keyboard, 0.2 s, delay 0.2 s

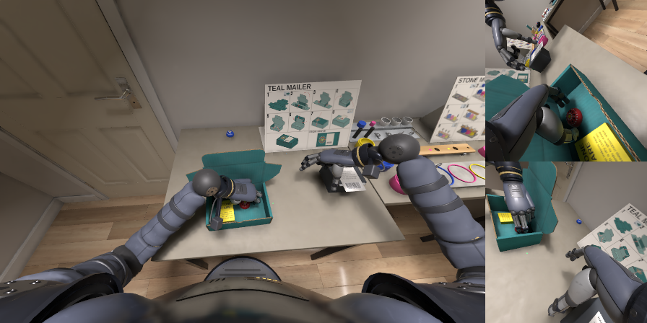R 260 478 296, -13 98 -12, -71 0 71, 96, tips 15 -12 123, 23 106 124, 7 106 125, -10 40 66, -22 39 60. L 9 564 243, -2 98 18, -99 0 -11, 54, tips 15 -13 125, 24 -82 125, 6 -81 125, -10 -41 65, -21 -39 59. Base. Head 0 53. Camera 605, 0 80 61, 100 0 0

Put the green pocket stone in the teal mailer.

L> r31 x1
